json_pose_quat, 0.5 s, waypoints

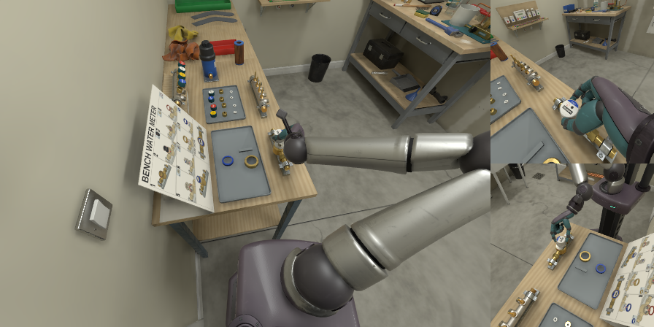R 545 40 128, 52 45 -73, 65 -76 0, 23, tips 15 19 124, 15 70 125, 6 45 63, -10 43 56, -22 42 51. Camera 13 155 687, 57 2 -82, 4 -100 0
{"arm": {"position": [0.545, 0.040, 0.128], "rotation": [0.131, -0.871, -0.324, -0.347], "gripper": 0.023, "thumb": [0.015, 0.019, 0.124], "index": [0.015, 0.070, 0.125], "middle": [0.006, 0.045, 0.063], "ring": [-0.010, 0.043, 0.056], "little": [-0.022, 0.042, 0.051]}}

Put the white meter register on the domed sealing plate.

{"arm": {"position": [0.543, 0.028, 0.118], "rotation": [0.130, -0.871, -0.323, -0.347], "gripper": 0.009, "thumb": [0.016, 0.035, 0.121], "index": [0.017, 0.056, 0.122], "middle": [0.006, 0.045, 0.062], "little": [-0.021, 0.041, 0.052]}}
